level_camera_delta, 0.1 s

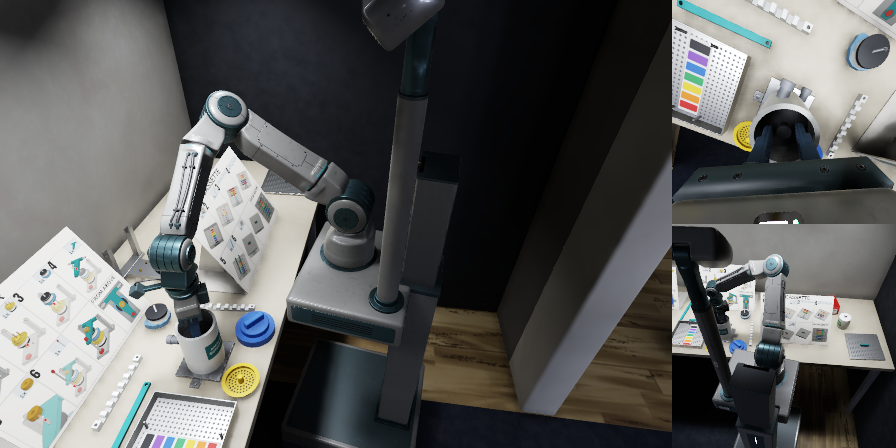R -316 745 583, 0 100 0, -38 0 92, 32. Base. Camera 879, 1 61 80, 100 -1 0

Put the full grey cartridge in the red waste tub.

R500510500500500500500 B500500500
